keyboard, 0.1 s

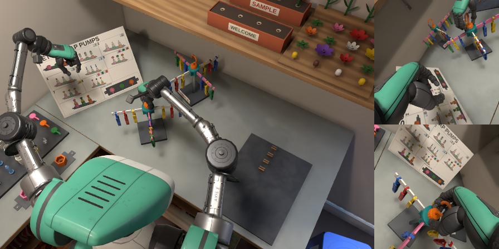R -166 974 794, 0 100 0, -50 0 86, 22, tips 15 28 124, 21 65 126, 4 64 125, -13 60 121, -27 62 110. L -463 890 895, 1 100 0, -91 0 -42, 9, tips 15 -30 124, 15 -65 126, 7 -43 74, -10 -41 66, -22 -39 60. Base. Camera 1181, 0 82 58, 100 0 0

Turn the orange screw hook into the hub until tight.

R> w1 e10 x16 middle 0 -2 0 ring 0 -1 0
